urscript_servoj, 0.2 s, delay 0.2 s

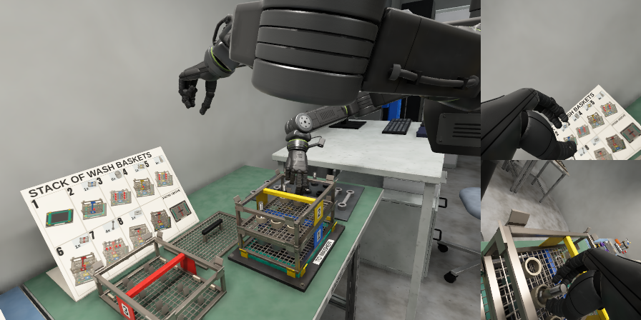R joints 65 26 -86 95 98 -57 -64, 424 33 147, 10 9 -99, -50 87 3, 21, tips 12 23 105, 20 57 106, 6 56 105, -9 35 49, -18 34 44. L joints 111 71 -99 120 54 -60 60, 560 280 431, 37 0 -93, -93 0 -37, 26, tips 12 -20 105, 20 -59 105, 5 -58 105, -9 -34 56, -18 -33 50. Torso joints 859. Base. Camera 97 729 502, 58 -75 -31, -80 -59 -8
servoj([1.1427, 0.4619, -1.5071, 1.6511, 1.7063, -0.9928, -1.1190]) # right
rq_move(189) # right
set_thumb([0.012, 0.023, 0.105]) # right
set_index([0.020, 0.057, 0.106]) # right
set_middle([0.006, 0.056, 0.105]) # right
set_ring([-0.009, 0.035, 0.049]) # right
set_little([-0.018, 0.034, 0.044]) # right
servoj([1.9447, 1.2374, -1.7208, 2.0916, 0.9355, -1.0493, 1.0410]) # left
rq_move(173) # left
set_thumb([0.012, -0.020, 0.105]) # left
set_index([0.020, -0.059, 0.105]) # left
set_middle([0.005, -0.058, 0.105]) # left
set_ring([-0.009, -0.034, 0.056]) # left
set_little([-0.018, -0.033, 0.050]) # left
set_torso([0.859])
set_base([0.000, 0.000, 0.0000])

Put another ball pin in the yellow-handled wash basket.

servoj([1.1529, 0.4636, -1.5021, 1.6600, 1.7105, -1.0004, -1.1085]) # right
rq_move(186) # right
set_thumb([0.012, 0.022, 0.105]) # right
set_index([0.020, 0.056, 0.106]) # right
set_middle([0.005, 0.057, 0.105]) # right
set_ring([-0.009, 0.034, 0.054]) # right
set_little([-0.018, 0.033, 0.048]) # right
set_thumb([0.013, -0.020, 0.105]) # left
set_index([0.020, -0.060, 0.105]) # left
set_little([-0.017, -0.033, 0.050]) # left
set_base([0.000, 0.000, -0.0003])
